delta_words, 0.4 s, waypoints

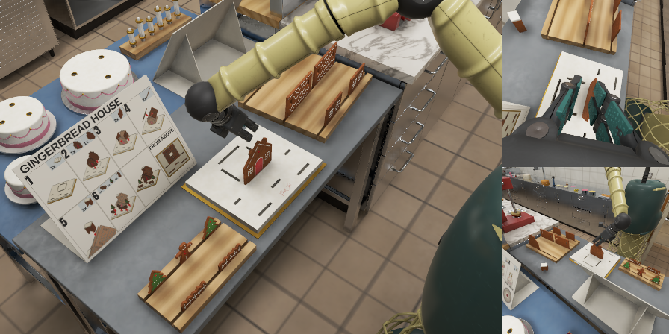R -28 891 900, 36 82 46, 79 0 -62, 24. Camera 1082, -1 76 65, 100 1 0

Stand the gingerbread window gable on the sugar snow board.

R right 23 up 12 away 143 tipaway 2 ccw 2 tipright 2
